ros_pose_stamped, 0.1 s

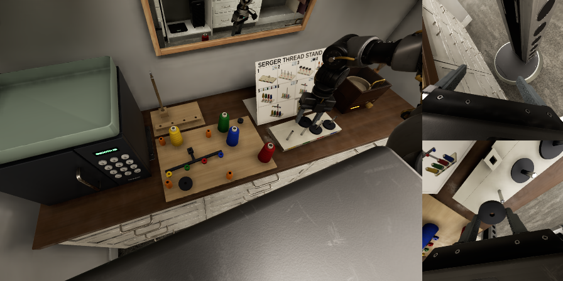R 408 -580 1033, -15 10 -98, -53 -85 0, 57. L 123 201 910, -9 -66 -75, -57 65 -51, 110. Base. Head -22 57. Camera 114 -27 1620, 50 -20 -84, -37 -93 0
right_pose: {position: {x: 0.4084, y: -0.5804, z: 1.0330}, orientation: {x: -0.957, y: 0.277, z: 0.085, w: 0.026}}
right_gripper: {position: 0.0568}
left_pose: {position: {x: 0.1228, y: 0.2012, z: 0.9096}, orientation: {x: 0.266, y: -0.896, z: 0.326, w: 0.145}}
left_gripper: {position: 0.1100}
base: {forward: 0.0000, left: 0.0000, turn_left: 0.000}
head: {pan: -0.383, tilt: 0.997}

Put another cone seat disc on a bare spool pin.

right_pose: {position: {x: 0.3995, y: -0.6057, z: 1.0239}, orientation: {x: -0.958, y: 0.272, z: 0.084, w: 0.023}}
right_gripper: {position: 0.0471}
left_pose: {position: {x: 0.1228, y: 0.2016, z: 0.9096}, orientation: {x: 0.266, y: -0.895, z: 0.326, w: 0.145}}
head: {pan: -0.381, tilt: 0.997}
